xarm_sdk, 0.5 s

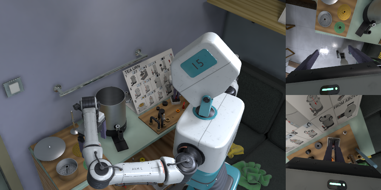R 410 -523 55, 8 -2 -100, -82 -57 -6, 10. L 478 240 291, 0 0 -100, 0 -100 0, 128. Base. Camera -160 923 1384, 37 -66 -65, -86 -51 1
right.set_servo_cartesian([410.3, -523.1, 55.4, -176.7, -3.6, -55.1])
right.set_gripper_position(69)
left.set_servo_cartesian([478.1, 239.9, 291.0, 180.0, 0.0, 0.0])
left.set_gripper_position(850)
base.move(0.0, 0.0, 0.0)

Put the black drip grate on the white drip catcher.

right.set_servo_cartesian([409.9, -522.6, 45.3, -176.7, -3.5, -55.1])
right.set_gripper_position(0)
left.set_servo_cartesian([478.1, 240.0, 291.0, 180.0, 0.0, 0.0])
